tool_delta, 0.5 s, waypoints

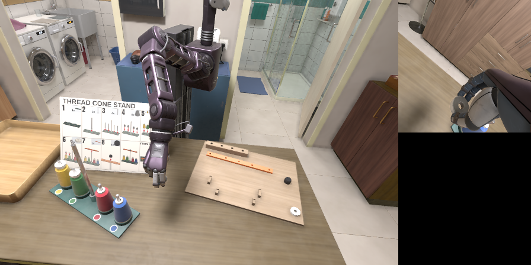R -75 494 403, 0 100 -1, -9 -1 -100, 25, tips 12 18 105, 20 56 105, 5 57 105, -8 35 48, -18 35 43. Base. Camera 1516, 5 61 79, 100 -7 0

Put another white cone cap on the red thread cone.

R369520505500499521485t503527492i498486496m500487495r500499501l500499501 B500500500
